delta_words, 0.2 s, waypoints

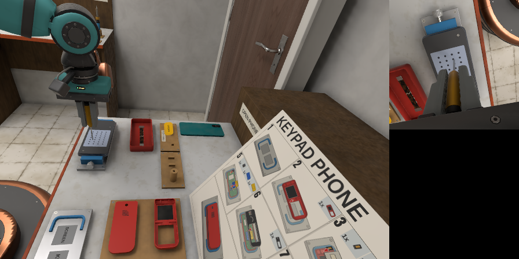R -222 345 469, 0 100 0, -99 0 -12, 14. Camera 450, 9 57 82, 99 -15 0

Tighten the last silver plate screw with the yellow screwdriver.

R left 5 near 21 ccw 34 close 14
